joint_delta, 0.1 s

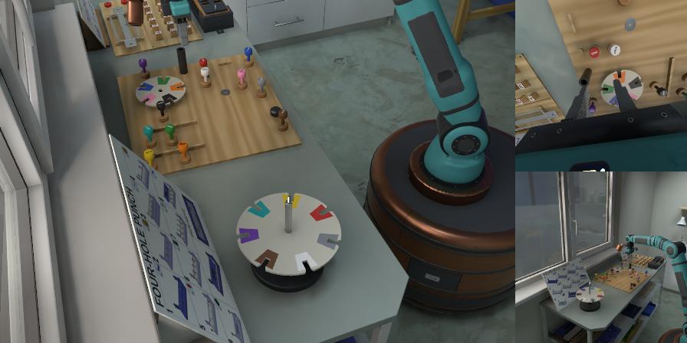R joints 28 23 75 0 82 -24, 792 -391 154, -1 0 -100, 6 100 0, 44. Camera 1050 970 956, -23 -67 -70, -94 35 -2

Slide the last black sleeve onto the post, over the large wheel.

R525524484497489440500
